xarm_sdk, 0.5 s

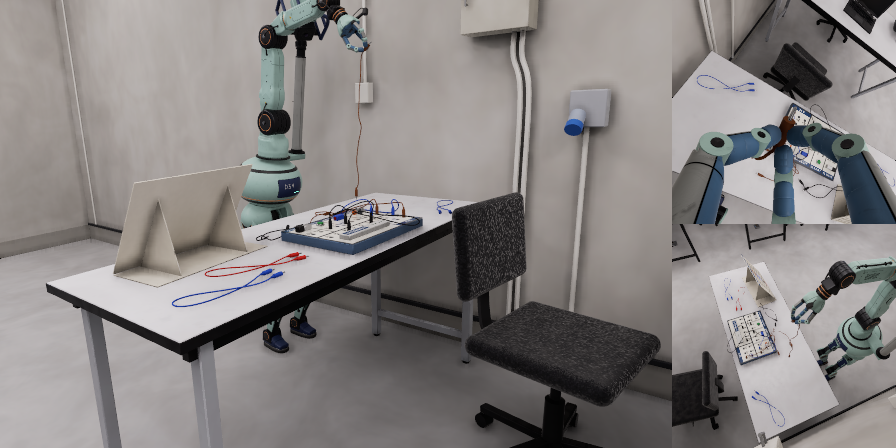R 504 20 1411, 67 5 -74, 8 -100 0, 8, tips 0 -12 145, 9 6 145, -12 7 145. Base. Camera 1728 -1593 1174, -64 73 -23, 76 65 -3
arm.set_servo_cartesian([503.7, 19.8, 1411.3, -180.0, -42.0, 4.6])
arm.set_gripper_position(51)
arm.move_thumb(0.0, -11.7, 144.9)
arm.move_index(9.2, 6.4, 144.8)
arm.move_middle(-12.2, 6.6, 145.0)
base.move(0.0, 0.0, 0.0)

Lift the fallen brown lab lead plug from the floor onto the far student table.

arm.set_servo_cartesian([503.6, 19.8, 1411.3, -180.0, -42.0, 4.6])
arm.set_gripper_position(0)
arm.move_thumb(0.0, 3.6, 136.1)
arm.move_index(4.3, -7.4, 138.7)
arm.move_middle(-7.2, -5.2, 139.8)
